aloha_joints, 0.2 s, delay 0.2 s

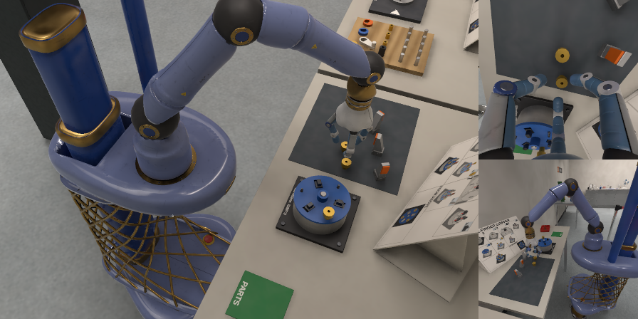R joints -15 30 18 98 -12 53 50, 478 225 926, 0 -1 -100, 98 -21 0, 41, tips 0 -28 146, 25 15 146, -25 14 146. Torso joints 510. Base. Camera 550 -569 1817, -27 56 -78, 91 42 -2
[-0.265, 0.531, 0.308, 1.713, -0.201, 0.933, 0.871, 0.29, 0.000, -0.028, 0.146, 0.025, 0.015, 0.146, -0.025, 0.014, 0.146, 0.510, 0.000, 0.000, 0.000]

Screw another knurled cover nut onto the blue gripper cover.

[-0.273, 0.625, 0.409, 1.679, -0.309, 0.897, 0.630, 0.30, 0.000, -0.028, 0.146, 0.025, 0.015, 0.146, -0.025, 0.015, 0.146, 0.511, 0.000, 0.000, 0.000]
